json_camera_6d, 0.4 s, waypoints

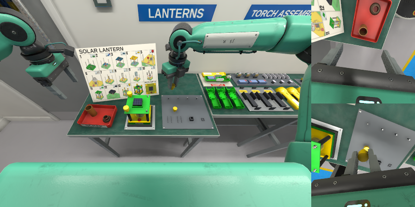R 83 -91 510, -1 62 79, 87 -38 31, 23. L -360 -67 429, 0 61 79, 1 79 -61, 90. Base. Head 0 52. Camera 514, 0 -61 -79
{"right": {"position": [0.083, -0.091, 0.510], "rotation": [-0.487, -0.689, 0.537, 0.874, -0.378, 0.307], "gripper": 0.023}, "left": {"position": [-0.360, -0.067, 0.429], "rotation": [1.000, -0.006, 0.008, 0.009, 0.794, -0.607], "gripper": 0.090}, "base": [0.000, 0.000, 0.000], "head": [0.001, 0.905]}

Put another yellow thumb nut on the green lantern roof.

{"right": {"position": [0.003, -0.087, 0.476], "rotation": [-0.824, -0.448, 0.346, 0.567, -0.648, 0.509], "gripper": 0.000}, "left": {"position": [-0.360, -0.067, 0.430], "rotation": [1.000, -0.006, 0.007, 0.010, 0.794, -0.607], "gripper": 0.090}, "base": [0.000, 0.000, 0.000], "head": [0.002, 0.905]}
